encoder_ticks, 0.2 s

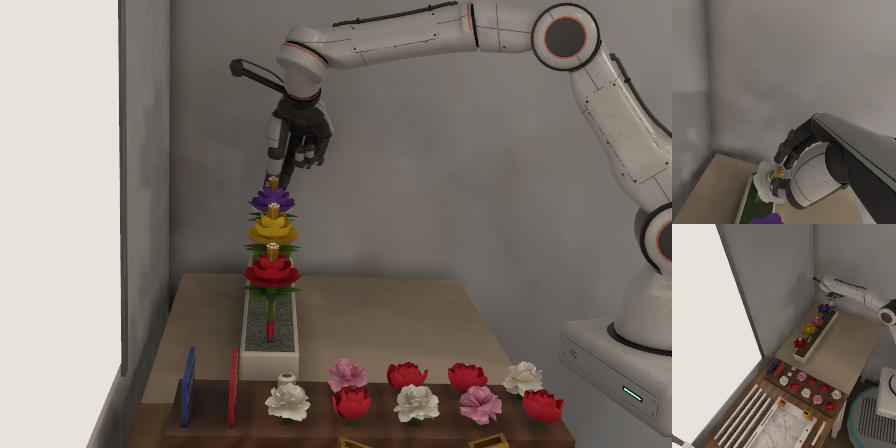R joints 30 28 74 -62 80 79, 596 -463 209, 18 -9 -98, -44 -90 0, 25, tips 21 44 177, 34 89 178, 9 90 178, -14 57 93, -31 55 84. Torso joints 430. Base. Camera 1029 1158 553, -32 -92 -24, -95 31 5
2395,2371,2893,1340,2961,2947,25,21,44,177,34,89,178,9,90,178,-14,57,93,-31,55,84,430,0,0,2048

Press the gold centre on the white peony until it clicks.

2395,2371,2893,1340,2961,2947,24,21,44,177,34,89,178,9,89,178,-14,58,94,-30,55,85,430,0,0,2048
